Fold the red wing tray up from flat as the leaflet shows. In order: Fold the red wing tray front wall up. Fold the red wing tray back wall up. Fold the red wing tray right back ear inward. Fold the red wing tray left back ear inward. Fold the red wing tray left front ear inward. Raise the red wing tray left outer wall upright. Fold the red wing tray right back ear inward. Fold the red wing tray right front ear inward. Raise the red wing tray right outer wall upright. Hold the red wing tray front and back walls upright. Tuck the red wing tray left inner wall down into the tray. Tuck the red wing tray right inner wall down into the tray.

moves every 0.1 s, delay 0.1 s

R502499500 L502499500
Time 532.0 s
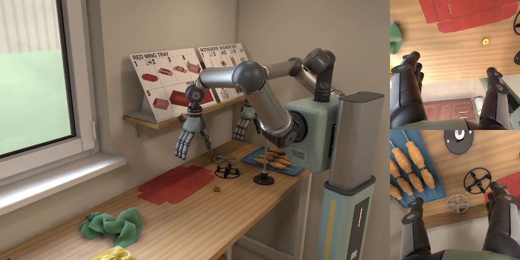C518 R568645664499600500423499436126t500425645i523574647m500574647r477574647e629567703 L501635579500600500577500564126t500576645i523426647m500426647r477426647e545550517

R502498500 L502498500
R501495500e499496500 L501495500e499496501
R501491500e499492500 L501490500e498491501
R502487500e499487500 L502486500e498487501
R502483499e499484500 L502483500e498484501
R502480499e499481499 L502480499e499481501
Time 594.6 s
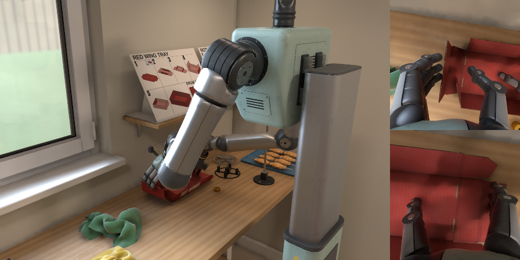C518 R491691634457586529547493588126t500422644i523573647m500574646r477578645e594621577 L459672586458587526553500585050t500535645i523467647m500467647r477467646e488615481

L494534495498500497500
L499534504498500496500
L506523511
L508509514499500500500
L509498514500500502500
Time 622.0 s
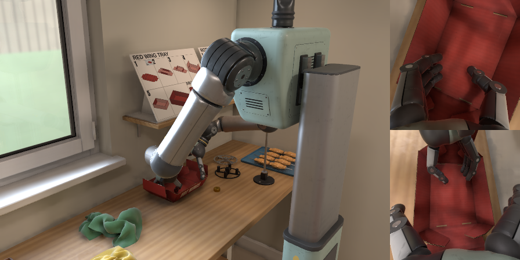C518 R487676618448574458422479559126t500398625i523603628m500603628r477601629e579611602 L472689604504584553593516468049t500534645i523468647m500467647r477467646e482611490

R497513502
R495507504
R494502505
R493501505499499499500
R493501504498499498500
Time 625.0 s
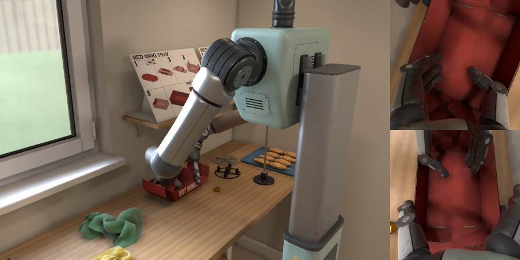C518 R485684619461579453417492556126t500410637i523603628m500603628r477594634e567601610 L472689604503584553593516468049t500533644i523468647m500467647r477467646e482611490

Rt500514508
Rt500515508
L501515496
hold
hold
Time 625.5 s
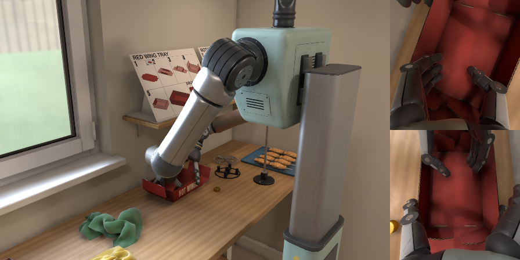C518 R486684619461579453417492555126t500416641i523603628m500603628r477594635e567601610 L472689604503584553593516468049t500533644i523468647m500467647r477467646e482610491

L500493500499500502500t500504502i500502500m500502500r500501500
L501484500500498502500t500497501i500505500m500505500r500505500
L503472500503493502500i500505500r500508501
L503468494504487501500t500494499i500506500m500505500r500505500
L503465494505484499500t500494499i500506500m500505500r500505500
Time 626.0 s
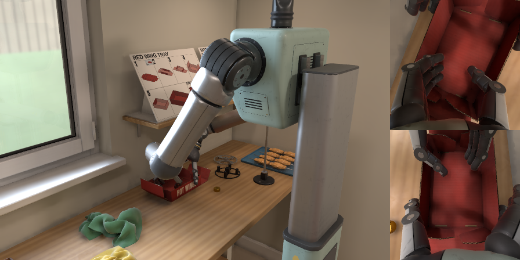C518 R484684620461579453417493556126t500418642i523603628m500603628r477594635e566601610 L472683604500584554595517473045t500533646i523471647m500471647r477471647e482612487

L501469494504483498500t500494500m500505500r500504500e506505483
Rt500491494 L498476495503482498500t500494500m500504500r500504500
Rt500484489 L496482494502482498500t500495499i500503499m500503499
L497486494502483498500t500486496i500508498m500508498r500508498
Rt500484488 L497487493502483498500t500497500i500501500m500501500r500501500
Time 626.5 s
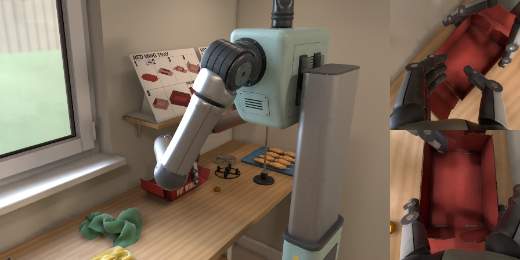C518 R484684619461579453417492556126t500415640i523603628m500603628r477593636e567601610 L471668600485581556599514506032t500526645i523477647m500477647r477477647e487615478

Rt500489491 L497488492501483498500t500501500i500498500r500499500
Rt500499499 L495489490501482499500i500496501m500497501
Rt500507506 L492493486502483499500
R501499499500500500500t500511508 L502502502500505500500
Rt500516511
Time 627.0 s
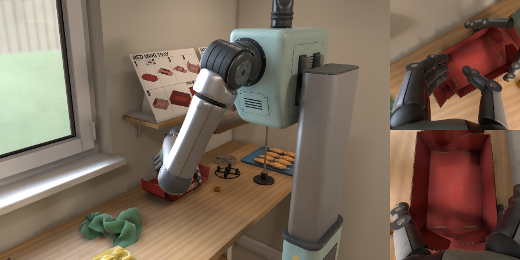C518 R485685619460579453418491556126t500403631i523603628m500603628r477592636e567602609 L468662595471581551592510537028t500524644i523477646m500478647r477477646e489616474

R500500499t500518511 L503501505
Rt500516510
Rt500516509 L500499499
Rt500511507 L499499497500498500500
Rt500504502 L496498493501493500500e496499496
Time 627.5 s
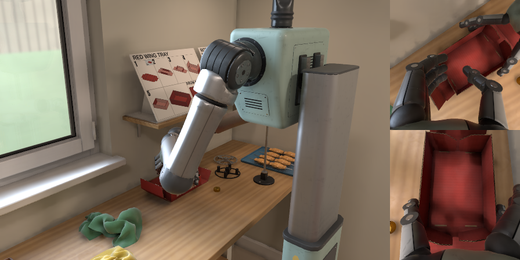C518 R485684619461579453417492556126t500418642i523603628m500603628r477590637e567602609 L470663598476581554596511527029t500525644i523477647m500478647r477477646e490617476

Rt500496498 L494497489501489499500e495498493
Rt500490493 L492496487501487499500
Rt500486489 L491497485502486499500
Rt500487489 L486499478502485499500
Rt500499500 L482500472502484498500
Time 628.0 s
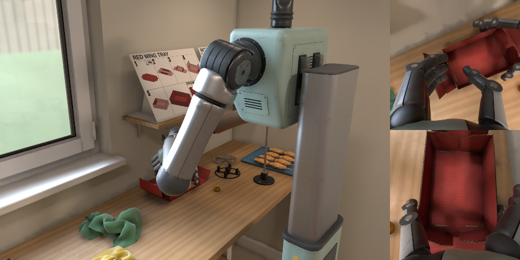C518 R484685620461579453418492556126t500413638i523603628m500603628r477592636e567602609 L466661592467580550589508546029t500525644i523477647m500478647r477477646e488616472

Rt500503503 L479502468503483498500
R501499499500500500500t500507505 L503499503500502501500
Rt500512508
Rt500510506r500497502
Rr500496503
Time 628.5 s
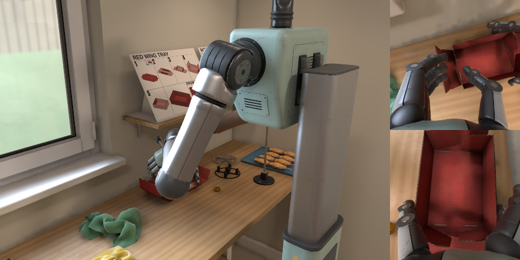C518 R484684619460579454418491556126t500411637i523603628m500603628r477591637e567602609 L462661587463580547583506555030t500525644i523477647m500478647r477477646e489616469

Rt499505503r500495503
R500500498t499503502r500495503 L500499498
Rt499502501 L495500491501496499500
Rt499502501 L488501482501491498500e497498489
Rt499502501 L485502477502488498500e495496486
